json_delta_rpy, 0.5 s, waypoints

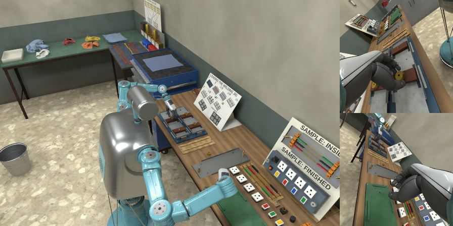R 391 -437 192, 15 21 -97, 55 79 26, 22, tips 15 29 124, 22 65 125, 4 65 125. L 450 343 68, -1 0 -100, -36 93 1, 31, tips 15 -23 124, 24 -70 126, 7 -70 125. Base. Camera -128 -1109 1198, 30 76 -57, 92 -39 -4

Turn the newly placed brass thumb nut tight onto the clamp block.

{"right": {"position": {"x": 0.1, "y": -0.1, "z": -0.1}, "thumb": {"thumb_x": -0.2, "thumb_y": 0.1, "thumb_z": 0.0}, "index": {"index_x": 0.0, "index_y": 0.1, "index_z": 0.0}, "middle": {"middle_x": 0.0, "middle_y": 0.2, "middle_z": 0.1}}, "left": {"position": {"x": -0.7, "y": -1.1, "z": 0.8}, "rotation": {"roll": -0.1, "pitch": -0.4, "yaw": 53.1}, "grip": 0.32, "thumb": {"thumb_x": -0.2, "thumb_y": 0.0, "thumb_z": 0.0}, "index": {"index_x": 0.0, "index_y": 0.1, "index_z": 0.0}, "middle": {"middle_x": 0.0, "middle_y": -0.1, "middle_z": 0.0}}, "base": {"forward": 0.0, "left": -0.1, "turn_left": 0.0}}
